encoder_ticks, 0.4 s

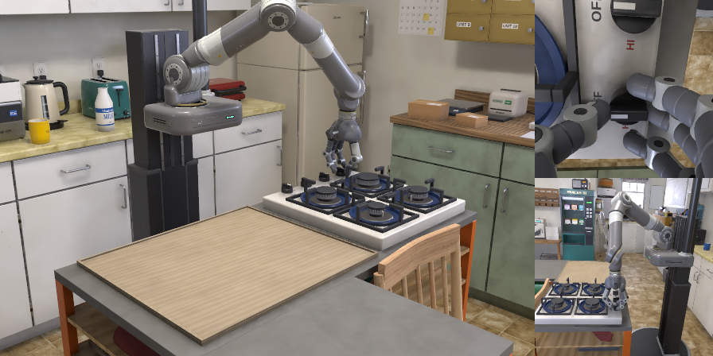R joints -14 55 45 104 -63 53 -108, 403 404 73, -6 1 -100, -100 2 6, 33, tips 0 -24 176, 30 11 175, 0 32 180, -30 11 175. Torso joints 870. Base. Camera 1625 -1165 645, -68 67 -30, 70 71 0
1892,2669,2562,3233,1327,2653,815,33,0,-24,176,30,11,175,0,32,180,-30,11,175,870,0,0,2048

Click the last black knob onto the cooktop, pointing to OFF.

1890,2669,2562,3234,1326,2651,818,53,0,-38,175,30,31,177,0,43,178,-30,31,177,870,0,0,2048
